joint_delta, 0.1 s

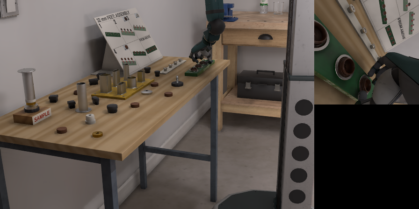R joints 54 95 96 -53 -36, 314 -363 18, -18 -37 -91, 90 -43 0, 23, tips 16 20 107, 16 74 108, 6 43 74. Torso joints 971. Base. Camera 108 1684 504, 20 -93 -32, -98 -20 -4

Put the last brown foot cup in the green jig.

R500480523497500501t500499500i500501500m500500500
